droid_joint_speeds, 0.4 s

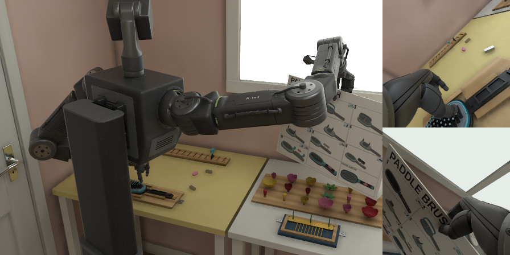R joints 121 70 -105 92 87 -68 23, 557 -402 1283, 0 0 -100, 100 0 0, 0, tips 12 30 105, 16 42 105, 4 41 103, -11 38 102, -23 41 92. L joints -44 33 -14 132 -24 -58 65, 255 253 872, 5 1 -100, -94 -34 -5, 21, tips 13 -16 105, 13 -63 106, 5 -37 62, -8 -34 55, -18 -32 50. Torso joints 870. Base. Camera -708 -958 1758, 66 64 -40, 68 -73 -4

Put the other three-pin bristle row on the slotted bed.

[0.00, 0.01, 0.00, 0.01, 0.00, 0.00, 0.00, 1.00, 0.000, 0.000, 0.000, 0.000, 0.000, 0.000, 0.000, 0.000, 0.000, 0.000, 0.000, 0.000, 0.000, 0.000, 0.000, 0.90, -0.12, -0.17, -0.40, 0.42, -0.32, -0.31, 0.73, 0.000, 0.000, 0.000, 0.000, 0.000, 0.000, 0.000, 0.000, 0.000, 0.000, 0.000, 0.000, 0.000, 0.000, 0.000, 0.000, 0.000, 0.000, 0.000]
